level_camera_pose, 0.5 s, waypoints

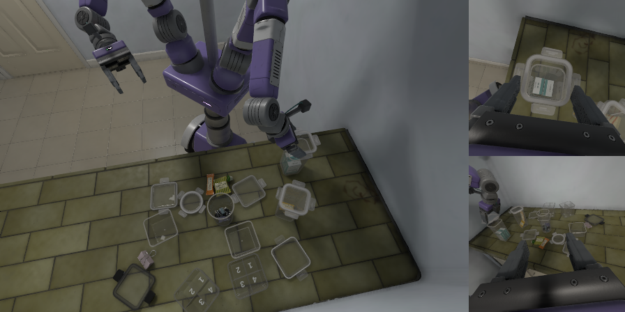R -321 467 499, 54 35 -77, -82 0 -58, 65. L 189 597 366, 58 81 11, 19 0 -98, 88. Camera 802, -1 88 47, 100 2 0
R420617375554535423418500442065 L547649342558581511519500402088

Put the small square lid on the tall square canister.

L547655341558581511519500402085
